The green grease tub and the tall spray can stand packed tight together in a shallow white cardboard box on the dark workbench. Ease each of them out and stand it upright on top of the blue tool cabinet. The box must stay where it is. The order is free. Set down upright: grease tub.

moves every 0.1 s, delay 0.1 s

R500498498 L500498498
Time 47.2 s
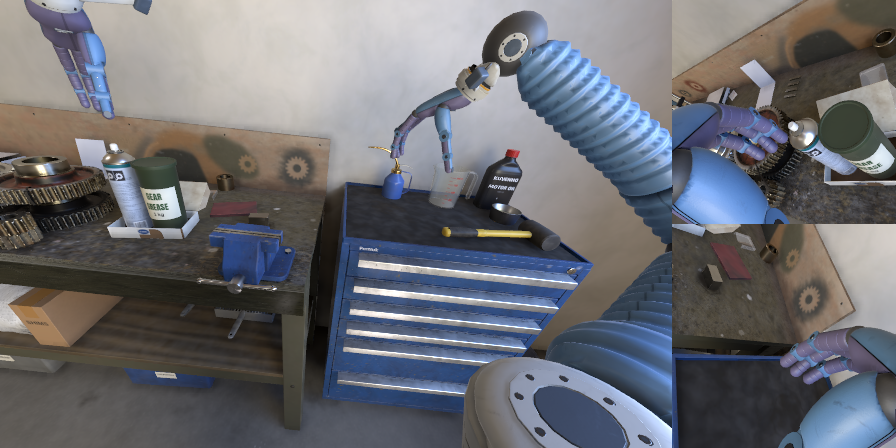C528 R549533390500600500432500573116t515473639i523611642m506611642r489611637e660544330 L392520372500600500568500427116t515527639i523389642m506389642r489389637e366486238

R501496499 L497499499501500499500t500497501i500504500m500504500r500504500
R502493499 L492500499503501497500t500494502i500507500m500507500r500507500
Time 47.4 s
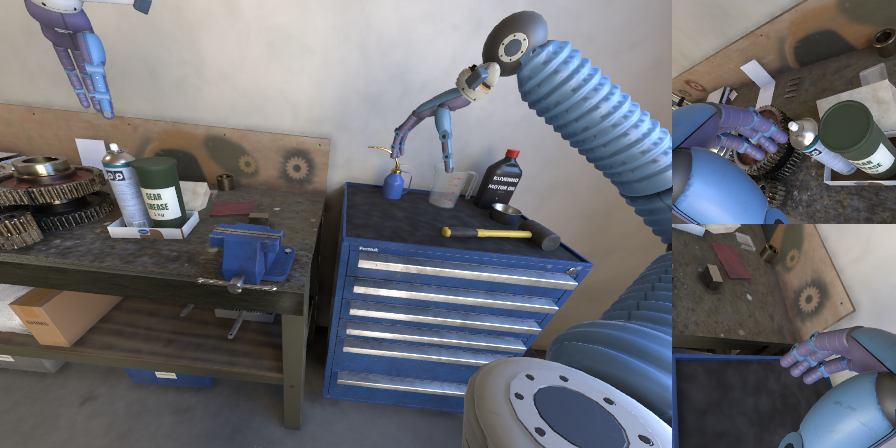C528 R549533390500600500432500573116t515473639i523611642m506611642r489611637e660544330 L392520372500600500568500427116t515527639i523389642m506389642r489389637e366486238

R505488501 L483503500505502494500t500491502i500510500m500510500r500510500
R510482502 L473505501508503491500t500492501i500505500m500505500r500505500
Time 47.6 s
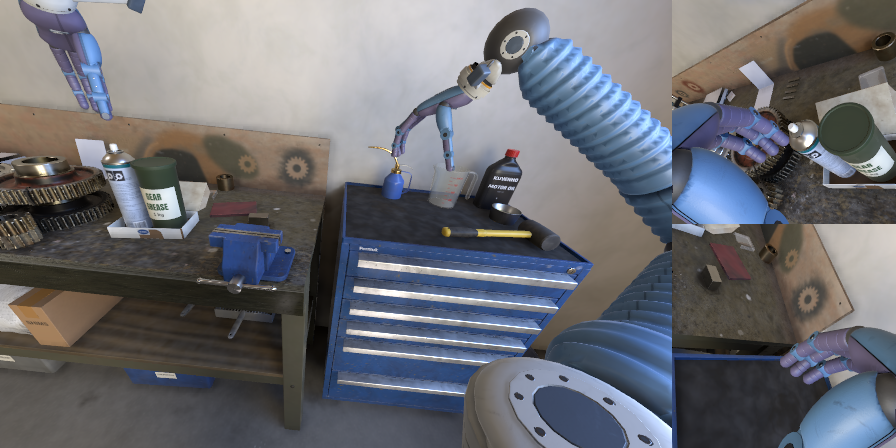C528 R550532390500600500432500573116t515473639i523611642m506611642r489611637e660544330 L390521373503600502567500426112t515522640i523395642m506395642r490394637e364487237

R517476505 L465507503511504489500i500505500m500505500r500505500
R523472508 L461508503512505487500t500494501i500504500m500502500
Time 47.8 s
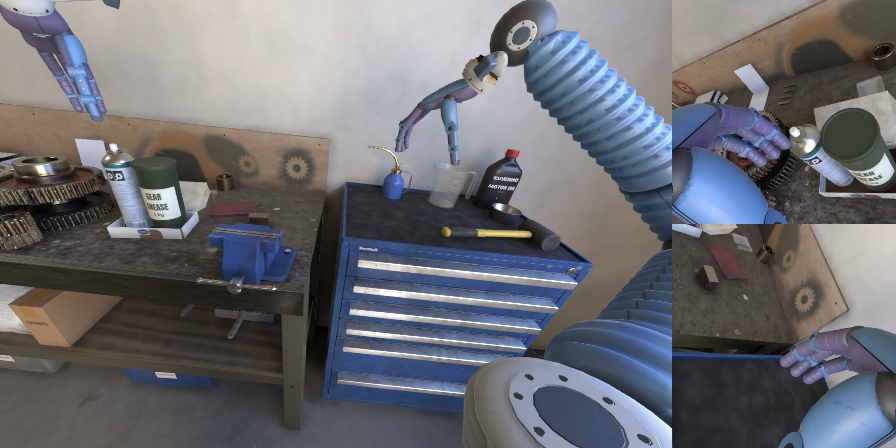C528 R553528391500600500432500573116t515473639i523611642m506611642r489611637e659544331 L384522374510599508565500424102t515516641i523399642m506399642r490398637e360492234

R530472511 L461509504513505486500t500484503i500511501m500506500
R535475513 L461510505513505486500t500499500i500501500m500501500
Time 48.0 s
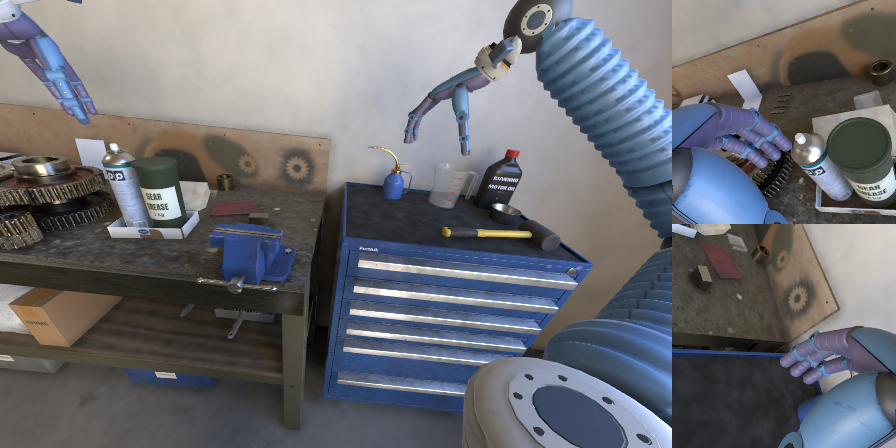C528 R558523393500600500432500573116t515473639i523611642m506611642r489611637e660544331 L377524375519597516563501422096t515512642i523403642m506401642r490401637e353499231

R539480514 L461511505513505487500t500506499i500497500
R539486515e505501491 L461511505513505487500e478540490
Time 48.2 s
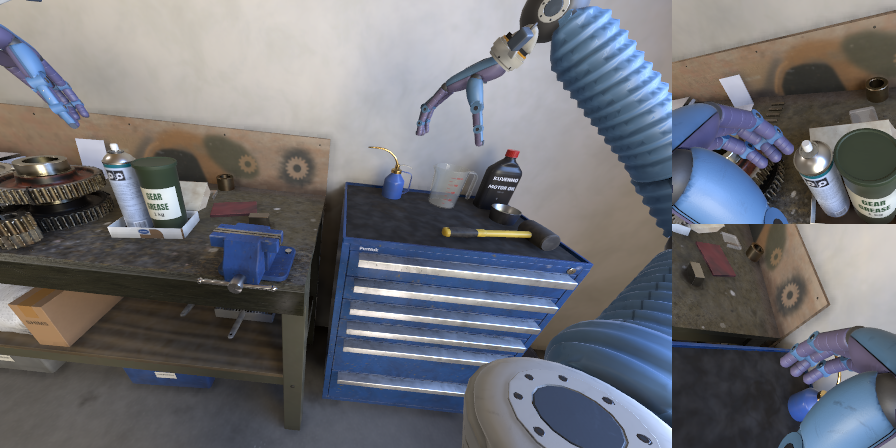C528 R566518397500600500432500573116t515473639i523611642m506611642r489611637e660544330 L369526377529592524560502420090t515509643i523405643m506403642r490401637e347507227

R535491513e505502491 L462513506513505486500
R528496510e504501492 L463514507513505486500
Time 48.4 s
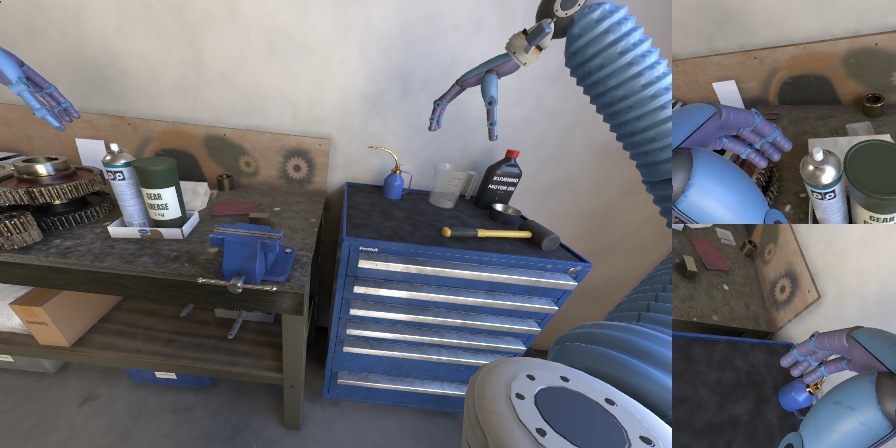C528 R574516400500600500432500573116t515473639i523611642m506611642r489611637e661544328 L362529379538587531557504418098t515515642i523402643m506402642r490401637e342516224

R520498507 L463516508512505486500
R513498504 L465518509512505486500
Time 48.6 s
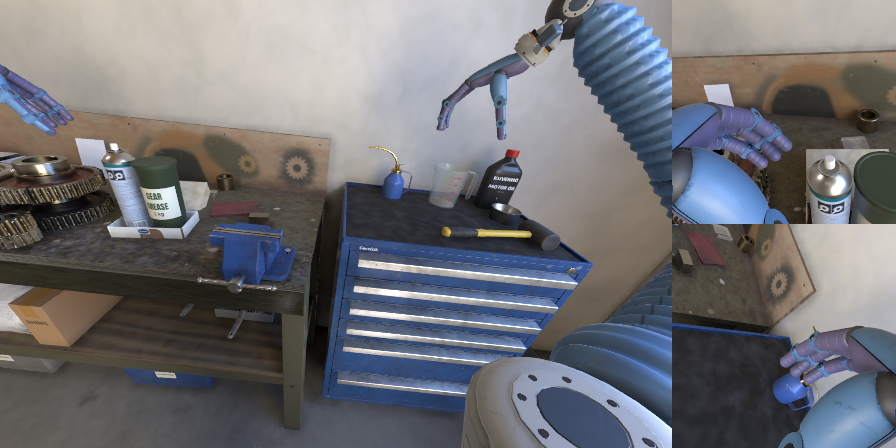C528 R579516402500600500432500573116t515473639i523611642m506611642r489611637e662544326 L355531381548580537554506416098t515515642i523402643m506402642r490401637e338524223

R507498501 L468521511513505486500
L472525514513505486500
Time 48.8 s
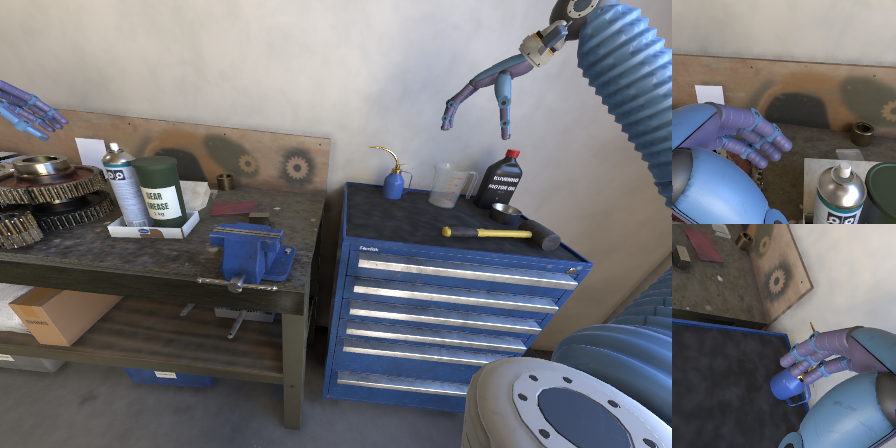C528 R581515403500600500432500573116t515473639i523611642m506611642r489611637e663544325 L348535383557571541552508415098t515515642i523402643m506402642r490401637e336534223

R500498499 L483528515512504487500
L495529515512504488500
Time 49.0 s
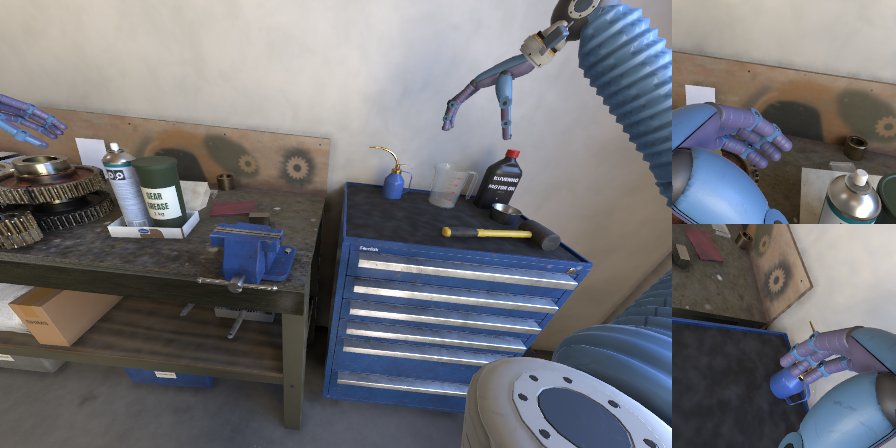C528 R582515403500600500432500573116t515473639i523611642m506611642r489611637e663544324 L343540387565561545550511414098t515515642i523402643m506402642r490401637e334545225

L504523512510503490500
L507515507507502493500
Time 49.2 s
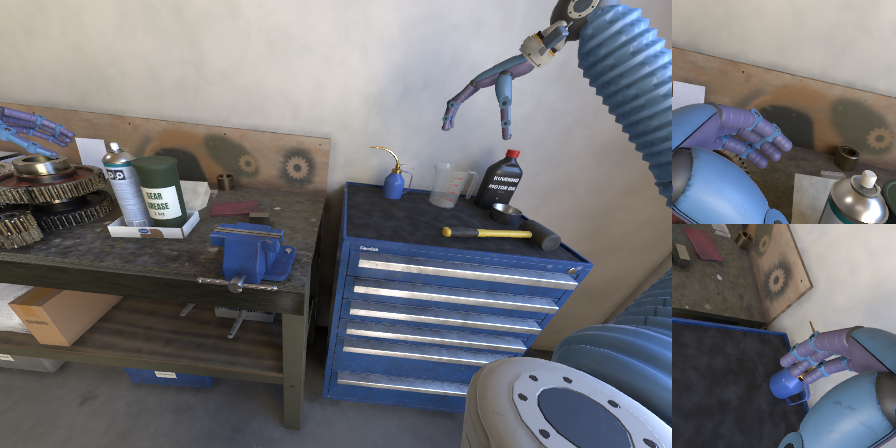C528 R582515404500600500432500573116t515473639i523611642m506611642r489611637e663544324 L343546390571552548548514414098t515515642i523402643m506402642r490401637e334556227

L507505502504501496500
hold
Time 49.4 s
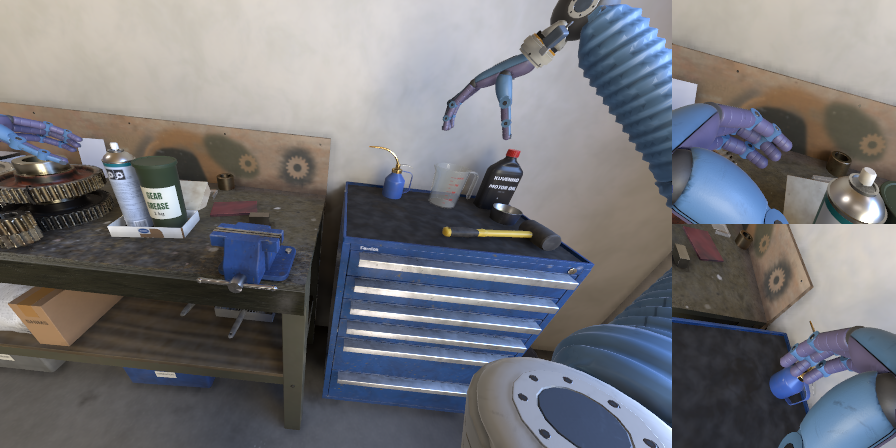C528 R582515404500600500432500573116t515473639i523611642m506611642r489611637e663544324 L344548392573547549548516414098t515515642i523402643m506402642r490401637e335562228

hold
hold
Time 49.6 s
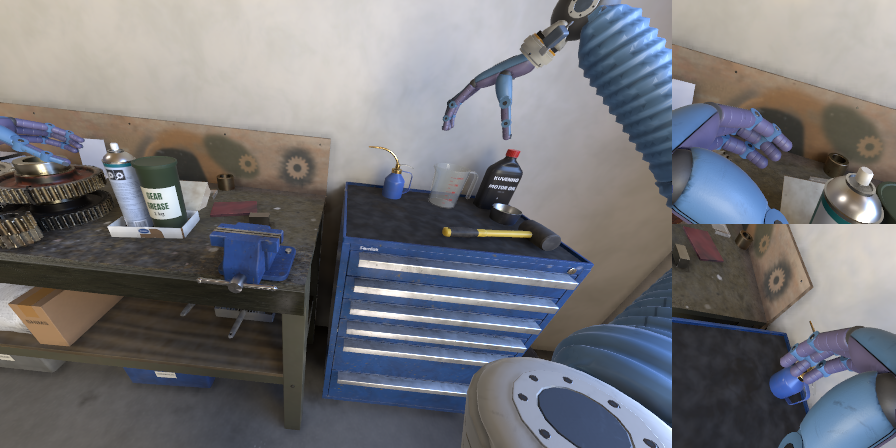C528 R582515404500600500432500573116t515473639i523611642m506611642r489611637e663544324 L345549392573546550548516414098t515515642i523402643m506402642r490401637e335564228

L500499499
hold
R500497498
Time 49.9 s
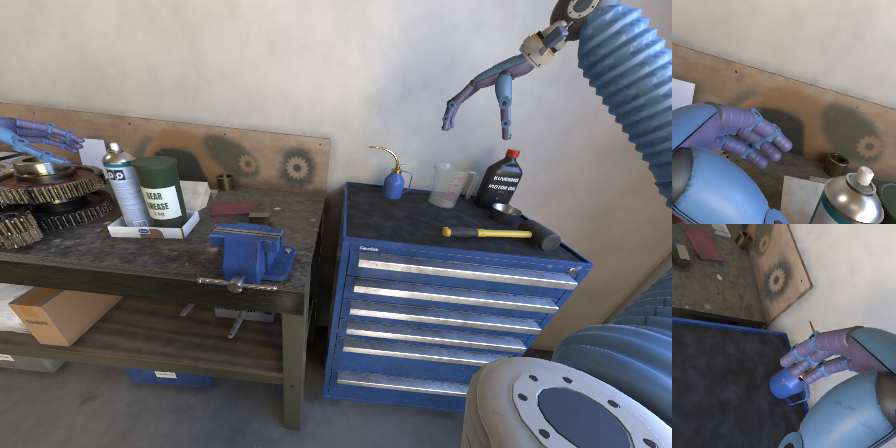C528 R582515404500600500432500573116t515473639i523611642m506611642r489611637e663544324 L345549392574546550548516414098t515515642i523402643m506402642r490401637e335564229

R500496496 L501497497
L501496497500501500500
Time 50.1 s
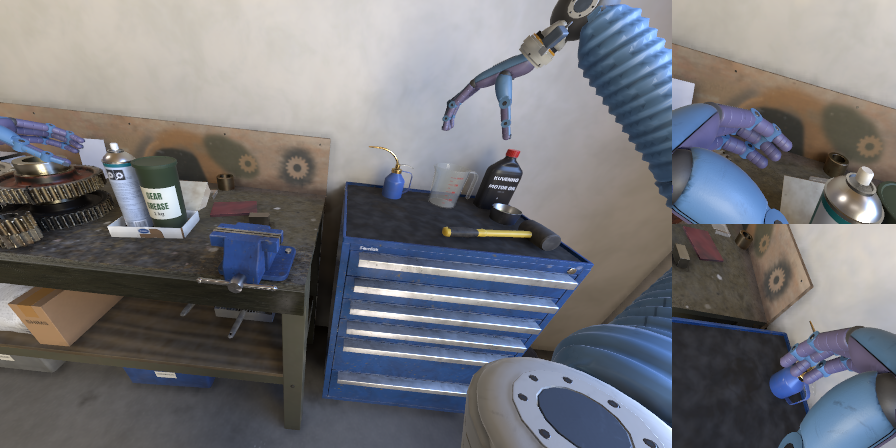C528 R582515404500600500432500573116t515473639i523611642m506611642r489611637e663544324 L345549392574546550548516414098t515515642i523402643m506402642r490401637e335564229

R500497497
hold
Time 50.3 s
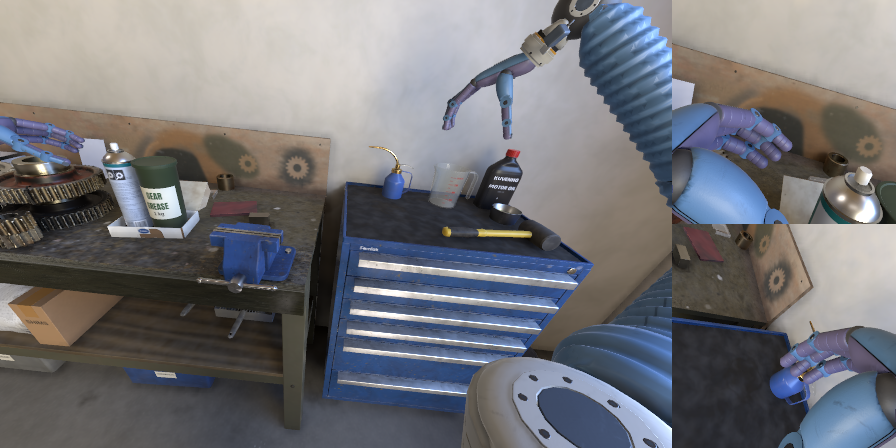C528 R582515403500600500432500573116t515473639i523611642m506611642r489611637e663544324 L345548392574546549548516414098t515515642i523402643m506402642r490401637e335564228

hold
L503502500
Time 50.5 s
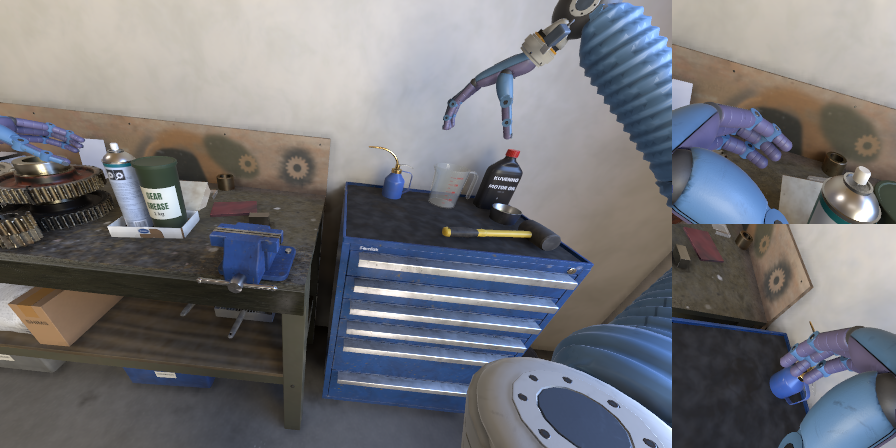C528 R582515403500600500432500573116t515473639i523611642m506611642r489611637e663544324 L345548392574546549547516413098t515515642i523402643m506402642r490401637e335564229

L507507502
L515515505e502505504
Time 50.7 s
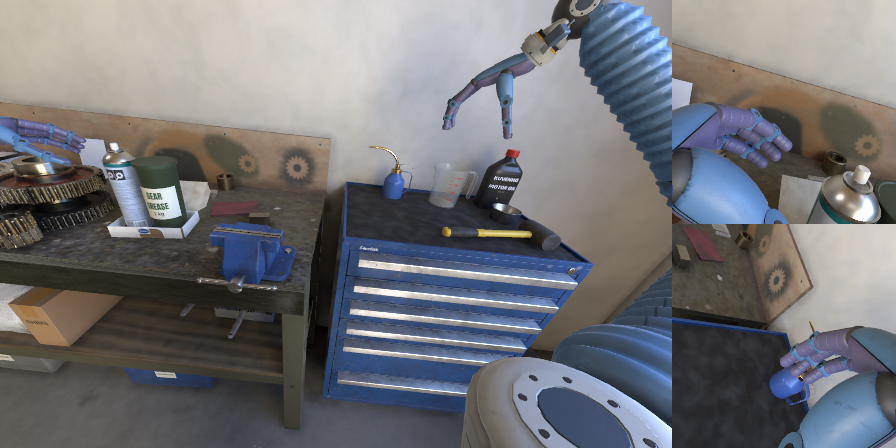C528 R582515403500600500432500573116t515473639i523611642m506611642r489611637e663544324 L346549392574546549547516413098t515515642i523402643m506402642r490401637e335564229

L521521508
L528526511
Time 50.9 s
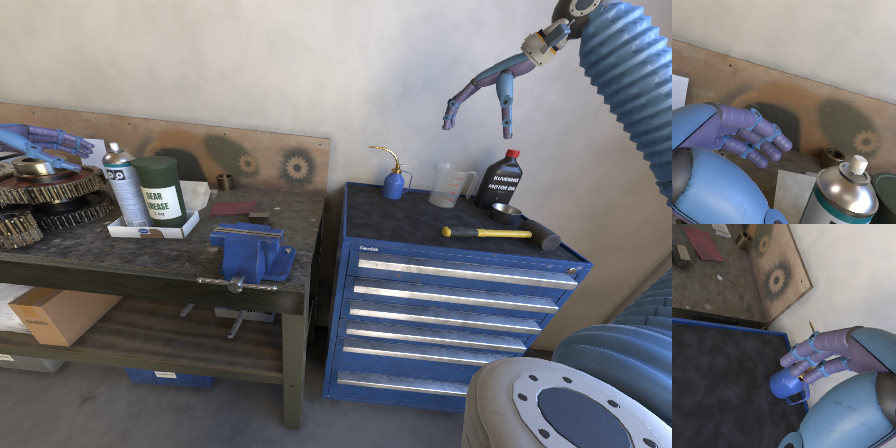C528 R582515403500600500432500573116t515473639i523611642m506611642r489611637e663544324 L349553394574546549547516413098t515515642i523402643m506402642r490401637e335565229

L530527513
L527522513
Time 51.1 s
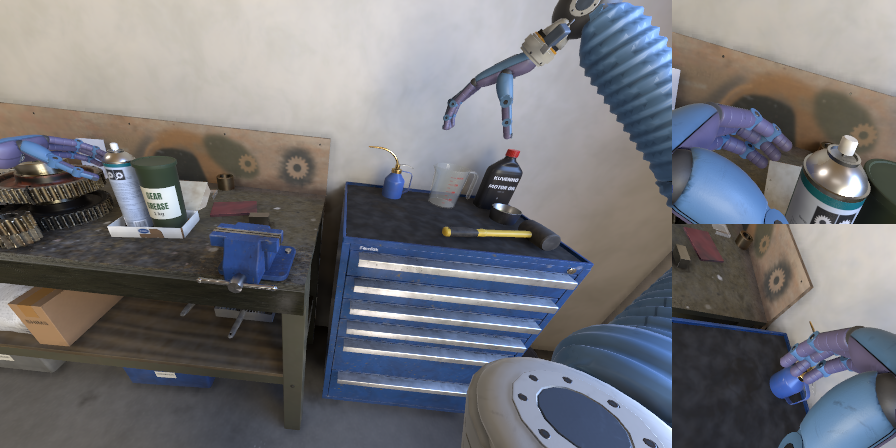C528 R582515403500600500432500573116t515473639i523611642m506611642r489611637e663544324 L355559397574546549547516413098t515515642i523402643m506402642r490401637e335567230

L520514510
L515508507
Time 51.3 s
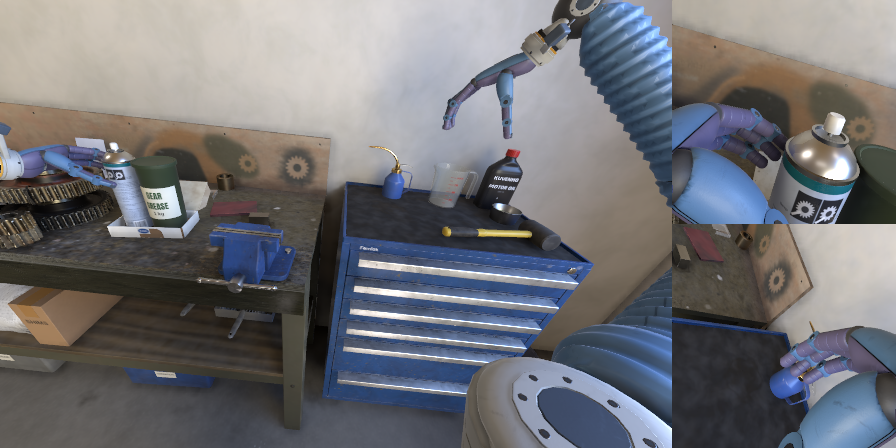C528 R582515403500600500432500573116t515473639i523611642m506611642r489611637e663544324 L360564400574546549547516413098t515515642i523402643m506402642r490401637e336569232

L510504504
L505501501
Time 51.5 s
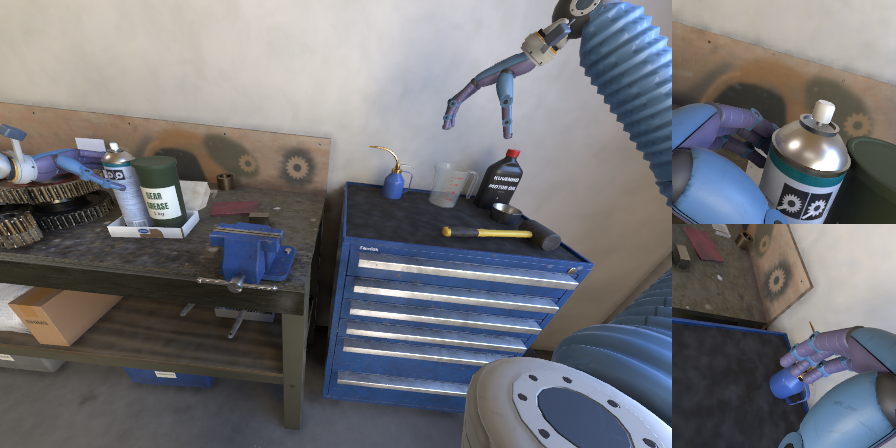C528 R582515403500600500432500573116t515473639i523611642m506611642r489611637e663544324 L363566401574546549547516413098t515515642i523402643m506402642r490401637e337570234

hold
hold
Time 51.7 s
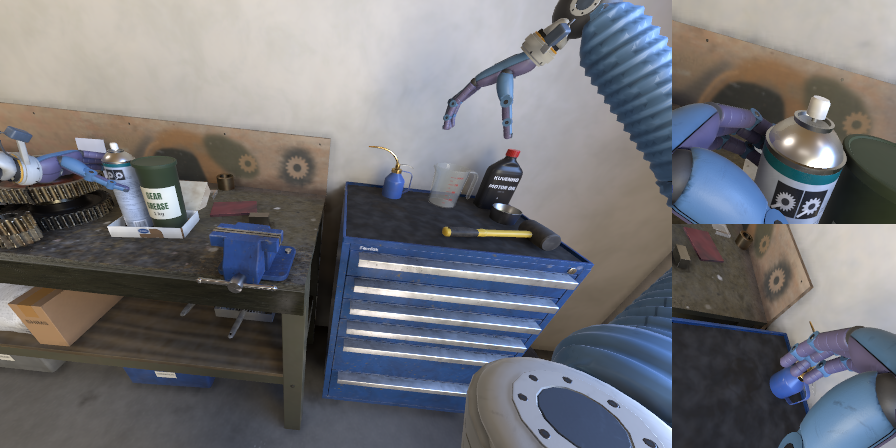C528 R582515403500600500432500573116t515473639i523611642m506611642r489611637e663544324 L364566402574546549547516413098t515515642i523402643m506402642r490401637e337570234

Lt500499500i500501500m500502500r500502500
Lt500497502i500504500m500505500r500505500
L500498499m500505500r500505500
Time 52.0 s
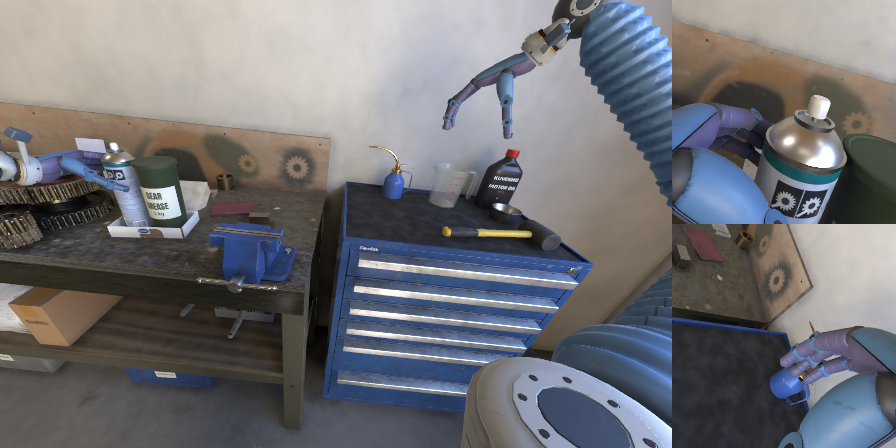C528 R582515403500600500432500573116t515473639i523611642m506611642r489611637e663544324 L364566402574546549547516413097t515514642i523403643m506403642r490402637e337570234

Li500504500m500505500r500505500
Lt500496499i500504500m500505500r500505500
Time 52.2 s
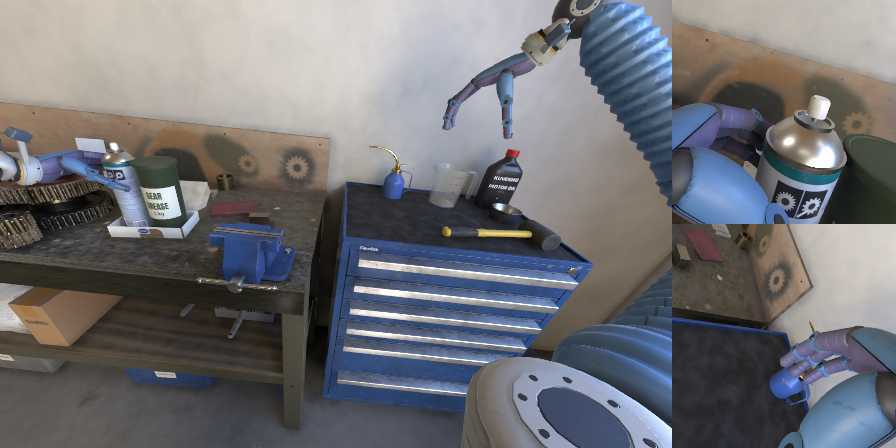C528 R582515403500600500432500573116t515473639i523611642m506611642r489611637e663544324 L364566402574546549547516413091t515513643i523406643m506407642r490406637e337570234

Lt500494498i500504500m500505500r500505500
Li500504500m500505500r500505500
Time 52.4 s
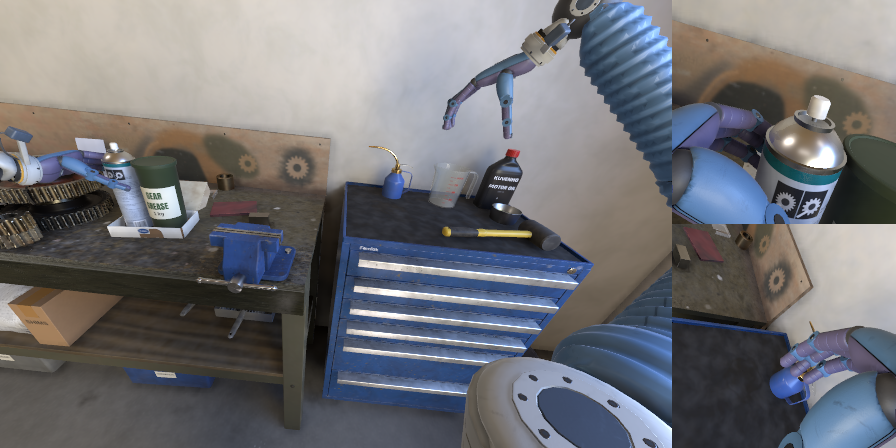C528 R582515403500600500432500573116t515473639i523611642m506611642r489611637e663544324 L364566402574546549547516413085t515509643i523408643m506410642r490409637e337570234

Lt500501499i500504500m500505500r500505500
Lt500498497i500505500m500505500r500505500
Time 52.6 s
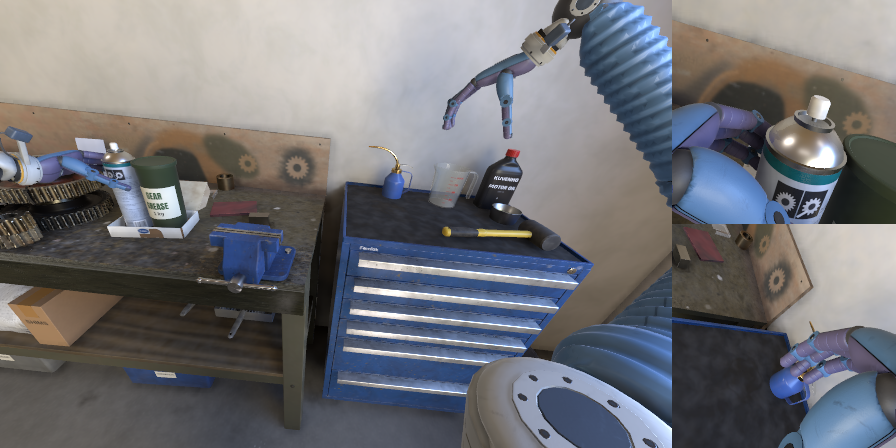C528 R582515403500600500432500573116t515473639i523611642m506611642r489611637e663544324 L364566402574546549547516413083t515510644i523411643m506413642r490413637e337570234

Lt500496499i500505500m500501500r500505500
Lt500496500i500505500m500499500r500505500
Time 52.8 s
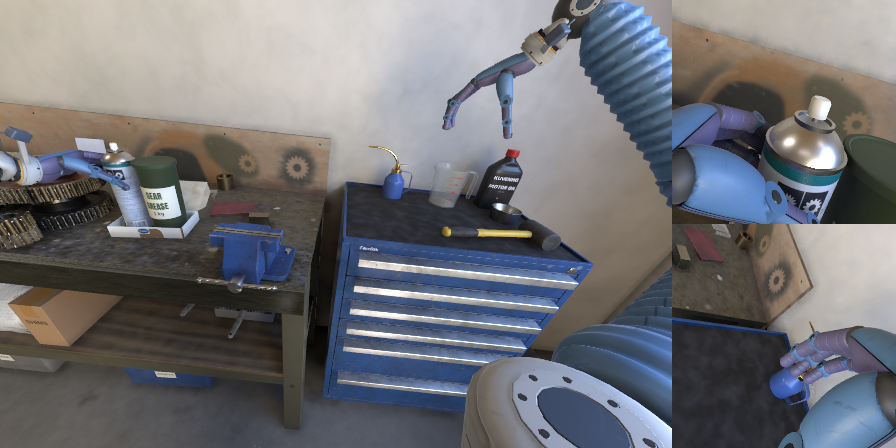C528 R582515403500600500432500573116t515473639i523611642m506611642r489611637e663544324 L364566402574546549547516413079t515509641i523414643m506415642r490416637e337570234

Lt500492502i500505499m500503499
Lt500471505i499516497m500511498r500504499
Lt501449504i498528494m500516497r500507499
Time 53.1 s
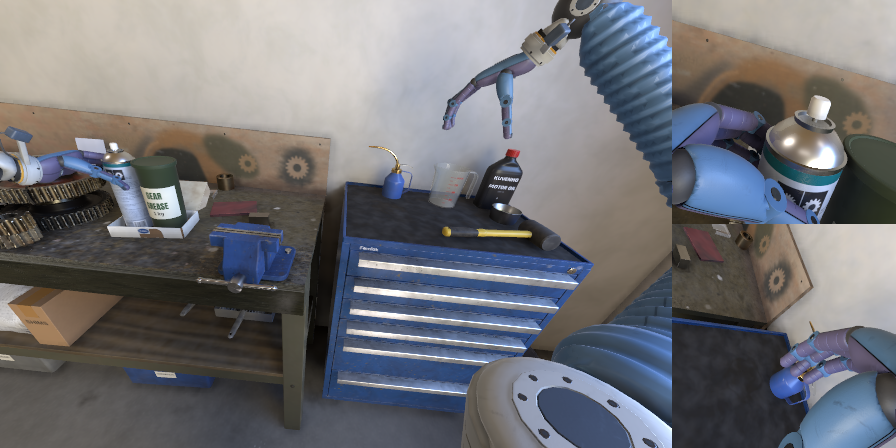C528 R582515403500600500432500573116t515473639i523611642m506611642r489611637e663544324 L364566402574546549547516413077t515507641i523415642m506415642r490418638e337570234

Lt502443501i498532492m500518496r500509499
Li498533492r500510498
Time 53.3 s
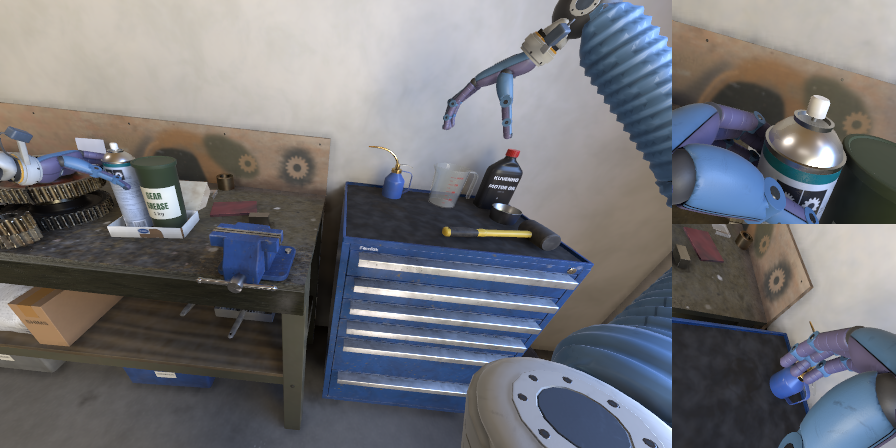C528 R582515403500600500432500573116t515473639i523611642m506611642r489611637e663544324 L364566402574546549547516413072t515502644i523415642m506415642r489418637e337570234

Lm500520495
Lt502449499
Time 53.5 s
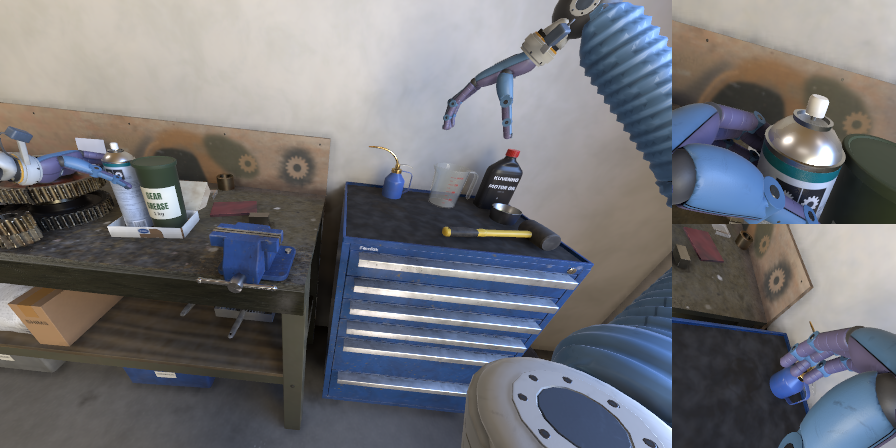C528 R582515403500600500432500573116t515473639i523611642m506611642r489611637e663544324 L364566402574546549547516413069t515499644i523415642m506415642r489417638e337570234

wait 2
L498493498
L497488498
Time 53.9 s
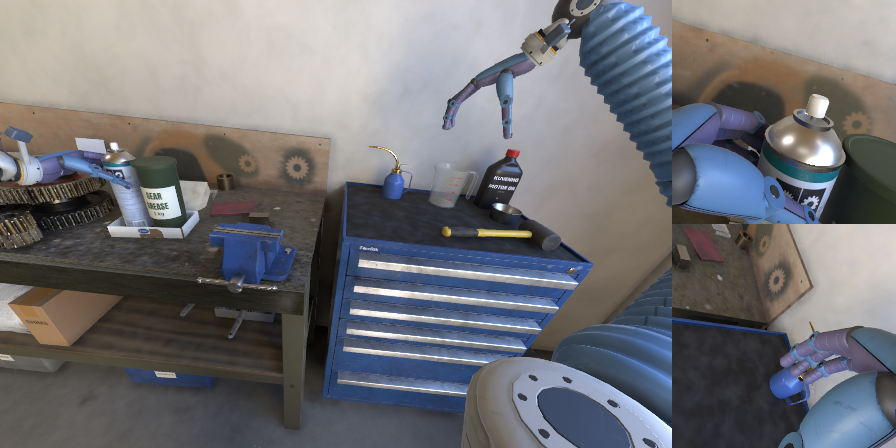C528 R582515403500600500432500573116t515473639i523611642m506611642r489611637e663544324 L364566402574546549547516413068t515498645i523415642m506415642r489417638e337570234

L497480498
L497472497e502486505
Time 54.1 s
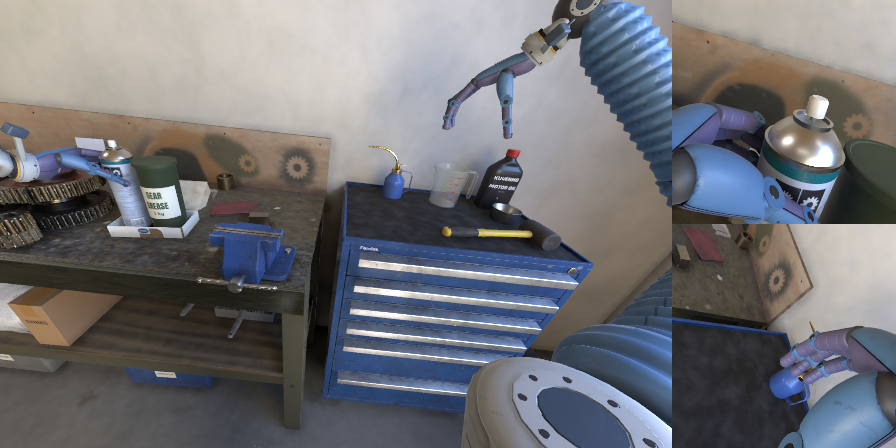C528 R582515403500600500432500573116t515473639i523611642m506611642r489611637e663544324 L363564402574546549547516413068t514497645i523415642m506415642r489417638e337569234

L493461496e502480505
L490453496e503477507
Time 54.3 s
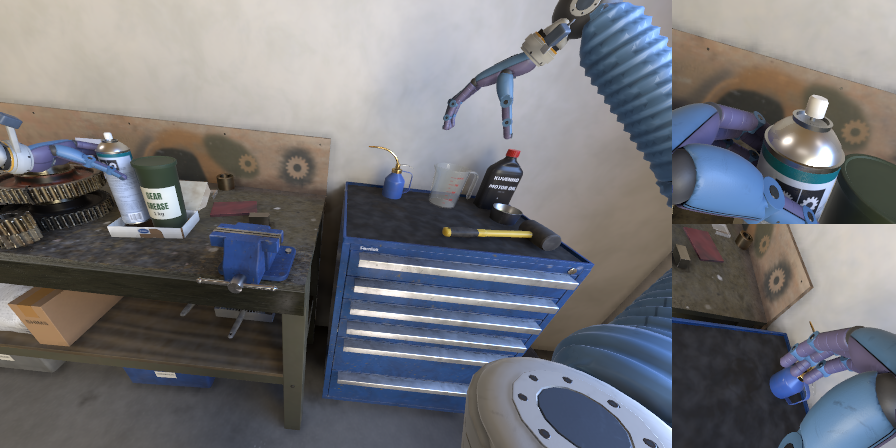C528 R582515403500600500432500573116t515473639i523611642m506611642r489611637e663544324 L362559401574546549547516413068t514497645i523415642m506415642r489417638e337567235

L487454496
L487460497t504452498
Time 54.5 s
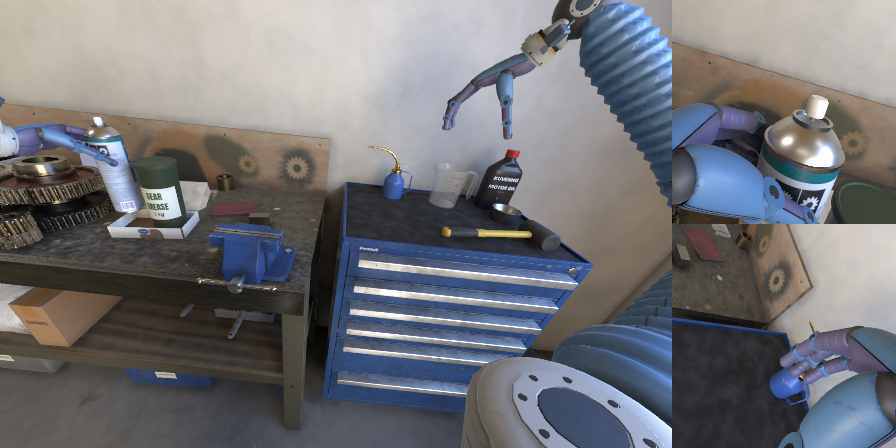C528 R582515403500600500432500573116t515473639i523611642m506611642r489611637e663544324 L360549401574546549547516413068t514497645i523415642m506415642r489417638e337562235

L489471497
L494480497
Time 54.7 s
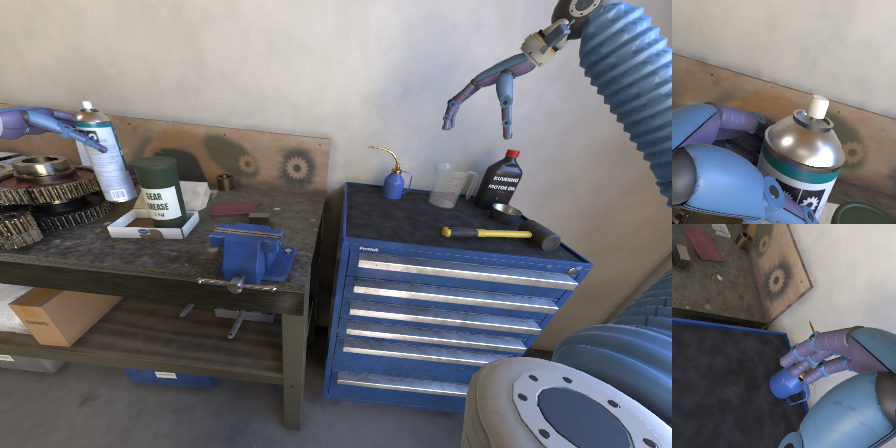C528 R582515403500600500432500573116t515473639i523611642m506611642r489611637e663544324 L357542401574546549547516413069t514499644i523415642m506415642r489417638e338558236

L497489497t504451500
hold
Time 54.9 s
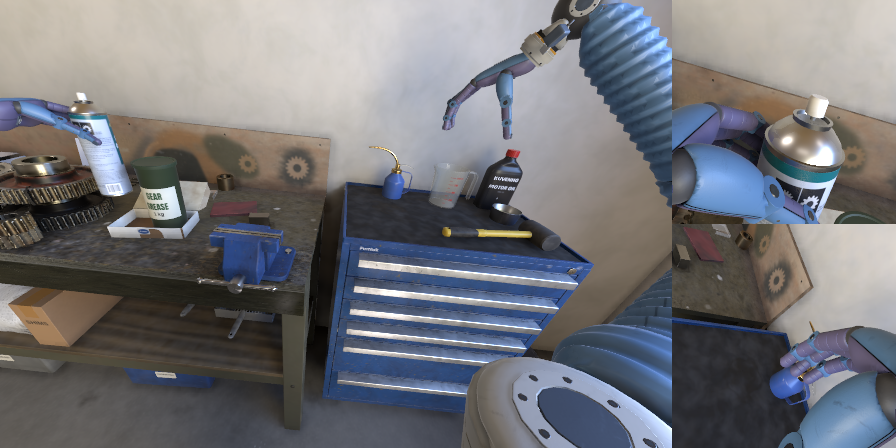C528 R582515403500600500432500573116t515473639i523611642m506611642r489611637e663544324 L356539400574546549547516413070t515499644i523415643m506415643r489417638e338556237

hold
hold
L501497503
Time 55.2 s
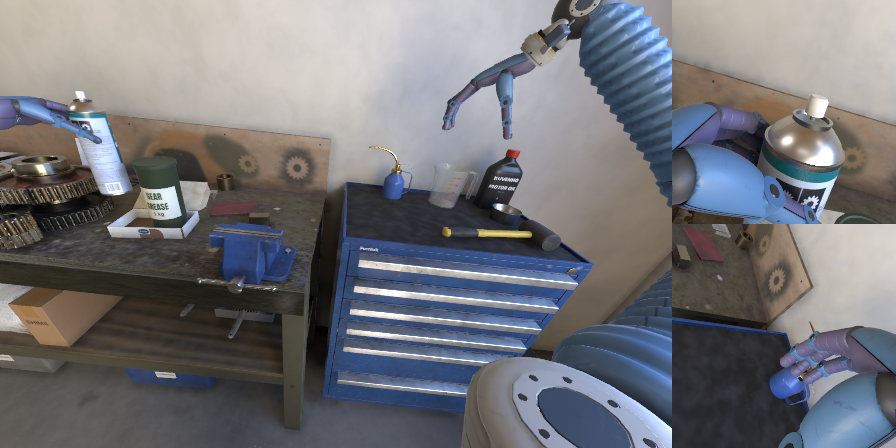C528 R582515403500600500432500573116t515473639i523611642m506611642r489611637e663544324 L356539400574546549547516413068t515497645i523415643m506415643r489417638e338556237

L502495509
L505493520
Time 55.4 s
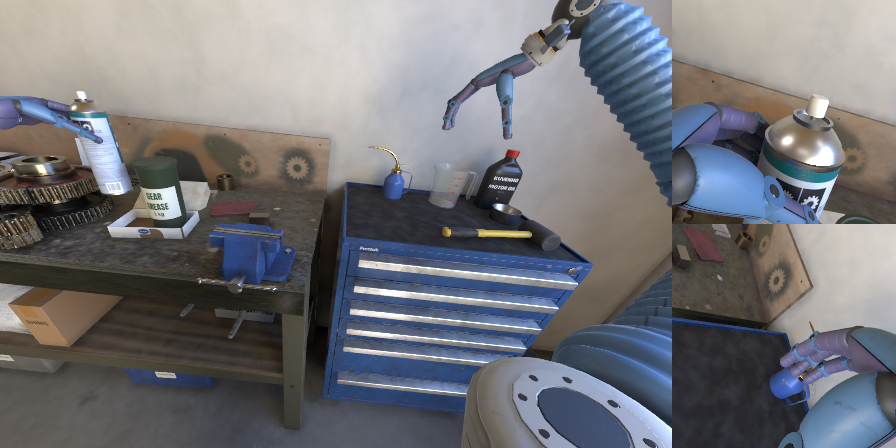C528 R582515403500600500432500573116t515473639i523611642m506611642r489611637e663544324 L356539402574546549547516413068t515497645i523415643m506415642r489417638e339556237

L508491529
L514489539
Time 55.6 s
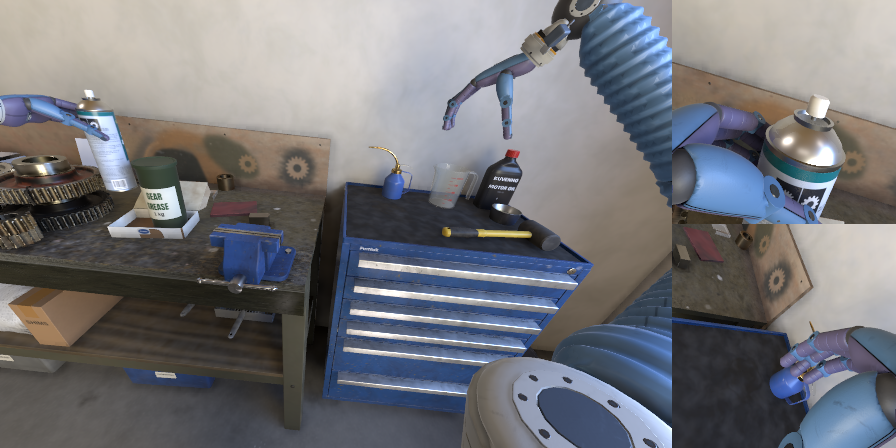C528 R582515403500600500432500573116t515473639i523611642m506611642r489611637e663544324 L357538407574546549547516413068t515497645i523415643m506415643r489417638e341555242

L518487545501501500500
L526486545
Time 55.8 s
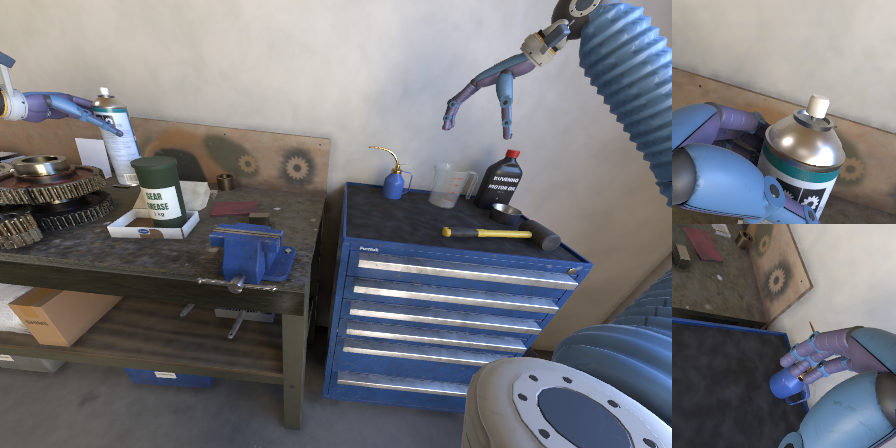C528 R582515403500600500432500573116t515473639i523611642m506611642r489611637e663544324 L360536416574546548547516413068t515497645i523415643m506415643r489417638e346554250

L533488541t502454499m499519495r501510499
L541489534500501501500e536486539
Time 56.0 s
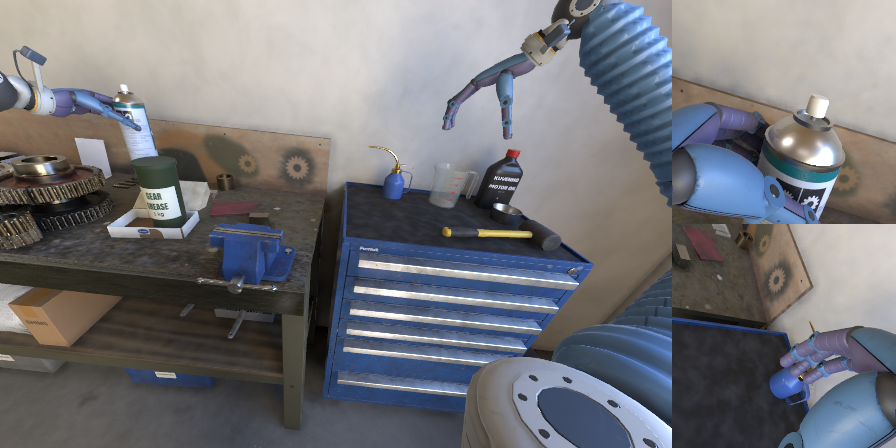C528 R582515403500600500432500573116t515473639i523611642m506611642r489611637e663544324 L366534425575546548546516413068t515497645i523415643m506415642r489417638e353552261

L547490528
L551490521501501501500
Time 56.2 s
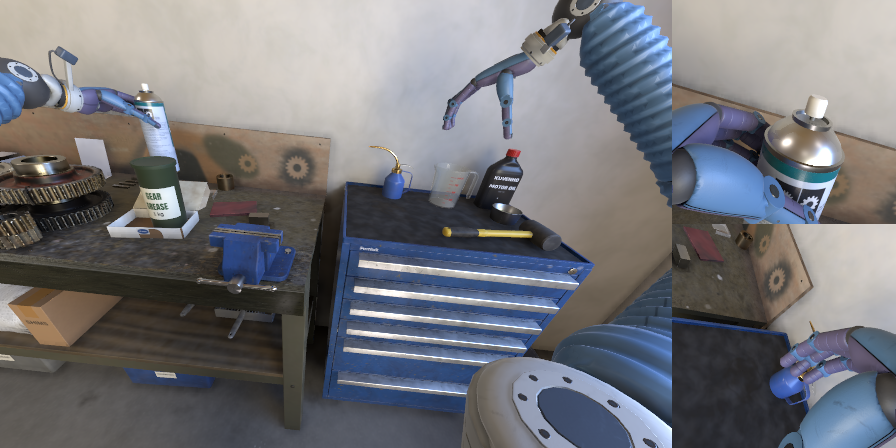C528 R582515403500600500432500573116t515473639i523611642m506611642r489611637e663544324 L374532433575546547545516412068t515498645i523415643m505415643r489417638e360549268

R499497498 L553493515501501500500
L554495510
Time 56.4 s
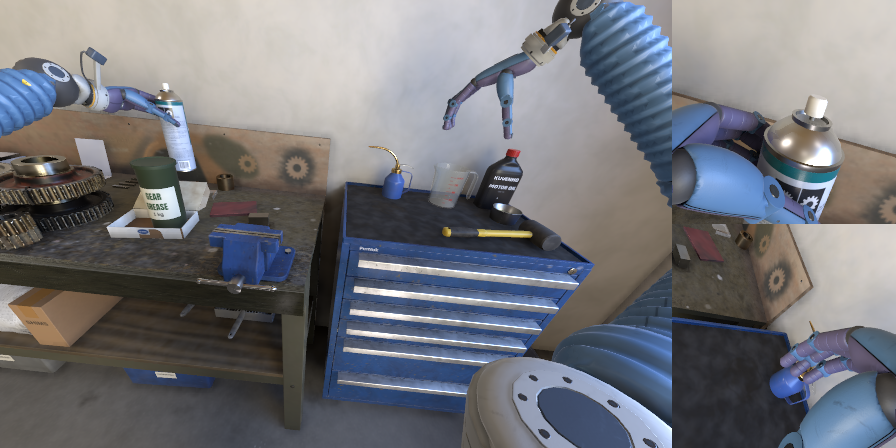C528 R582515403500600500432500573116t515473639i523611642m506611642r489611637e663544323 L385531437576546546544517412068t515498645i523415643m505415643r489417638e364547273

L555495506501501500500
L556495502
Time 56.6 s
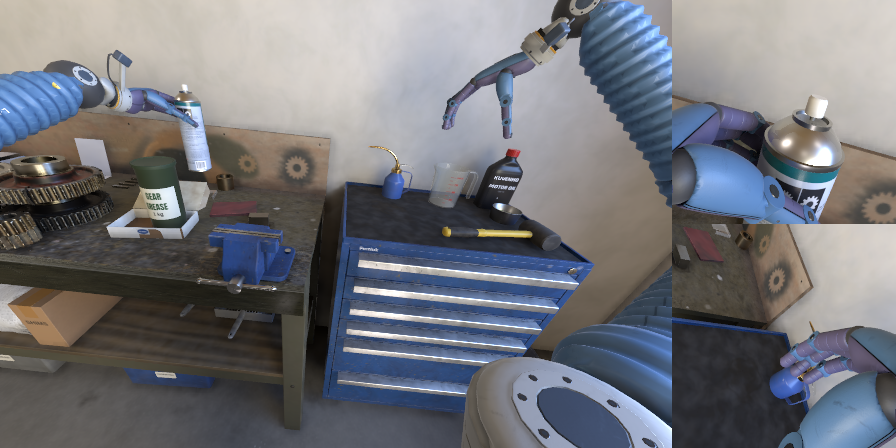C529 R581515403500600500432500573116t515473639i523611642m506611642r489611637e663544324 L397531440576546546543516411068t515498645i523415643m505415643r489417638e367546275

L556496499500502500500
L556496497500502501500e513486510
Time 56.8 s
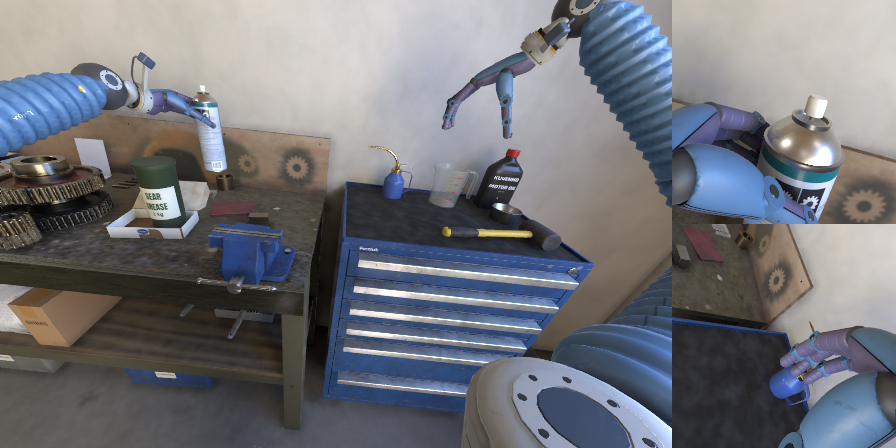C528 R581515403500600500432500573116t515473639i523611642m506611642r489611637e663544324 L408531441576546545543517411068t515498645i523415643m505415643r489417638e368544276

R500498498 L556496497500502501500e514485508
L556496496501502500500e515484510
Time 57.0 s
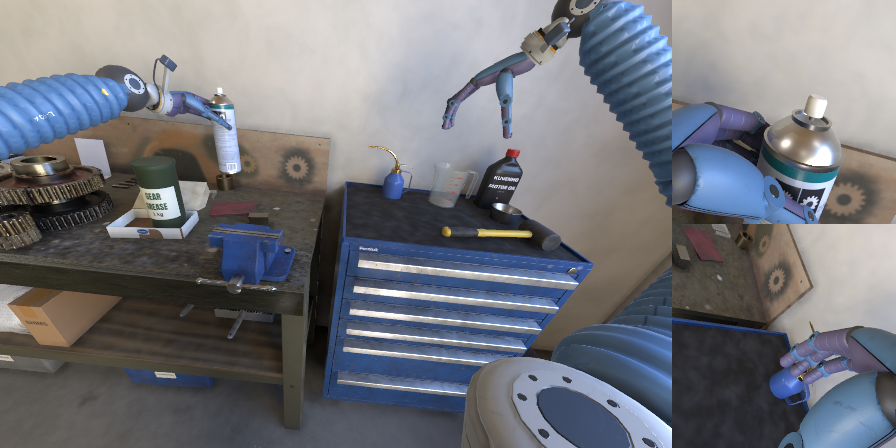C529 R581515403500600500432500573116t515473639i523611642m506611642r489611637e663544324 L420530441577547544541517411068t515498645i523415643m505415643r489417638e369541277

L556498496501502500500e517487512
L556497496e519485512
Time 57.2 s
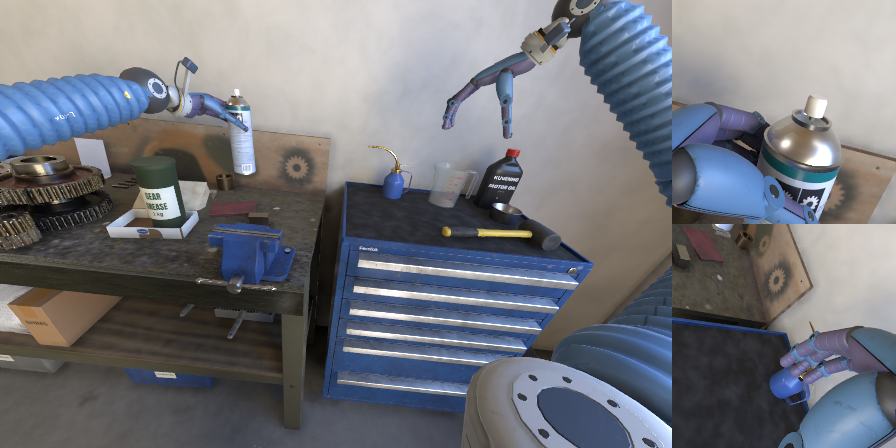C528 R581515403500600500432500573116t515473639i523611642m506611642r489611637e663544324 L432531440577546543540517410068t515498645i523415643m505415643r489417638e371537278

L556497496500502500500e522484513
Re499502502 L556497495e523481513
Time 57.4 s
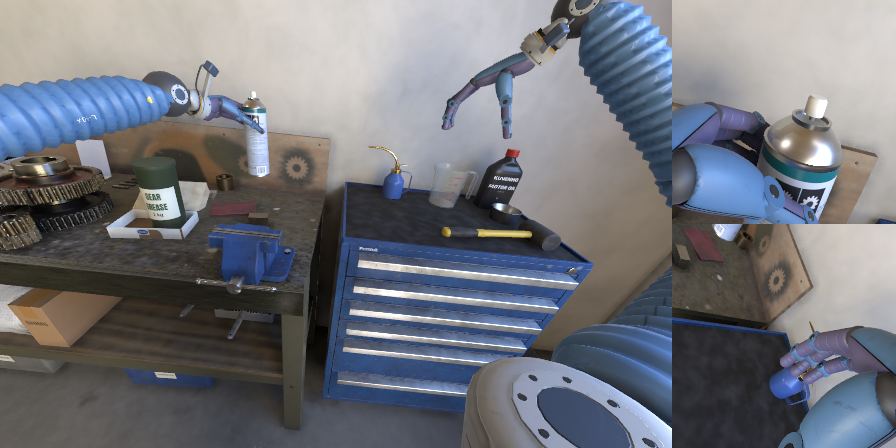C528 R581515403500600500432500573116t515473639i523611642m506611642r489611637e663544324 L444531440578546543539518410068t515498645i523415643m505415643r489417638e374534279

L555496495500502501500e526481513
L556498496e529482514
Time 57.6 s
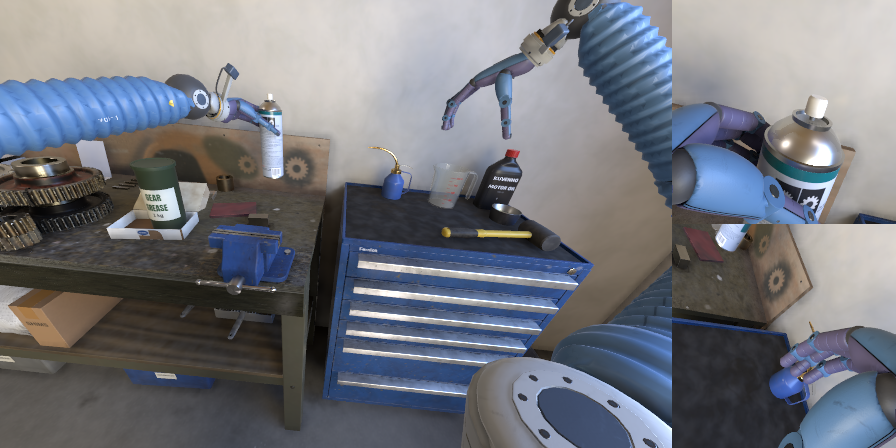C528 R581515403500600500432500573116t515473639i523611642m506611642r489611637e662544324 L455531440578546542538517409068t515498645i523415643m505415643r489417638e378529281

L556496497501502500500e532481515
L557495496501502500500e532487516
